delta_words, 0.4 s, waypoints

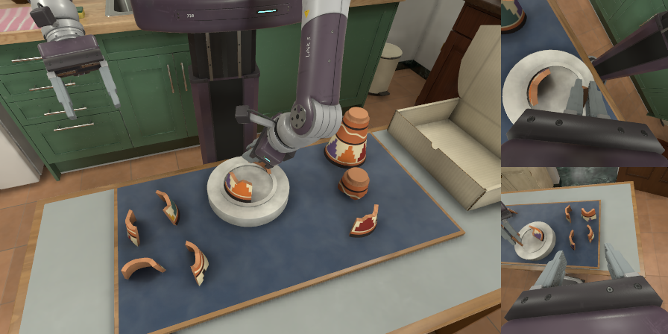R -295 327 469, 35 70 -63, -87 0 -49, 70. L 8 454 476, -44 78 44, 41 -26 87, 12. Camera 561, 1 72 69, 100 -1 0

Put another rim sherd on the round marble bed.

R right 0 tipaway 0 L left 1 down 4 away 1 tipaway 0 close 12
